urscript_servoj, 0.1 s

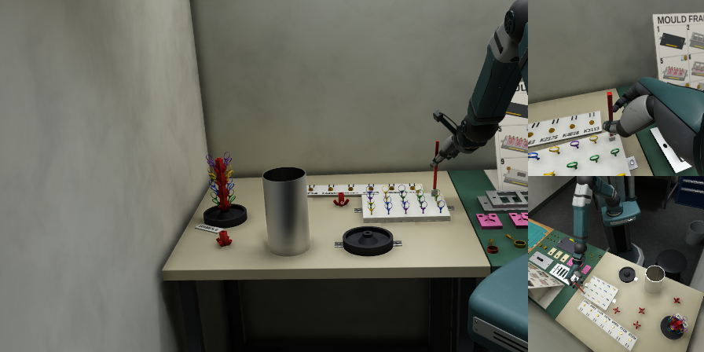R joints 33 36 106 -16 57, 633 -334 116, 66 17 -73, 25 -97 0, 12, tips 15 28 125, 16 66 126, 6 43 74. Torso joints 577. Base. Camera -373 868 653, 79 -51 -34, -57 -82 -8
servoj([0.5821, 0.6207, 1.8549, -0.2816, 0.9931])
rq_move(223)
set_thumb([0.015, 0.028, 0.125])
set_index([0.016, 0.066, 0.126])
set_middle([0.006, 0.043, 0.074])
set_torso([0.577])
set_base([0.000, 0.000, 0.0000])

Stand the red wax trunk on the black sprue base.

servoj([0.5817, 0.6537, 1.8534, -0.3138, 0.9938])
set_middle([0.006, 0.044, 0.074])
set_base([0.000, 0.000, 0.0005])
